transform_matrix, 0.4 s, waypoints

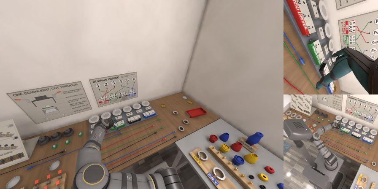R 541 98 127, 0 -54 -84, 100 1 0, 61, tips 13 -11 103, 13 89 104, 5 37 63. Base. Camera 20 123 757, 75 -34 -57, -42 -91 0
matrix: -0.005 1.000 0.002 0.541 0.840 0.005 -0.543 0.098 -0.543 -0.002 -0.840 0.127; gripper: 0.061; thumb: 0.013 -0.011 0.103; index: 0.013 0.089 0.104; middle: 0.005 0.037 0.063
base: 0.000 0.000 0.000

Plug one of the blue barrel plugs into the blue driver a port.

matrix: -0.005 1.000 0.001 0.539 0.840 0.005 -0.543 0.099 -0.543 -0.002 -0.840 0.075; gripper: 0.041; thumb: 0.013 0.004 0.097; index: 0.013 0.073 0.095; middle: 0.005 0.036 0.063
